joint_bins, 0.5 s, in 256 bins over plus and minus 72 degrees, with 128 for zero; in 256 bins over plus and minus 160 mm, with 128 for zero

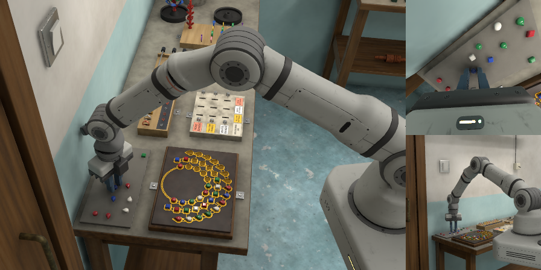R joints 22 60 75 0 45 24, 671 -241 25, 1 0 -100, -71 -70 0, 19. Torso joints 562. Base. Camera 597 565 995, -14 -70 -70, -99 16 3

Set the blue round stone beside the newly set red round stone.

128 128 128 128 128 128 0 128 128 128 128
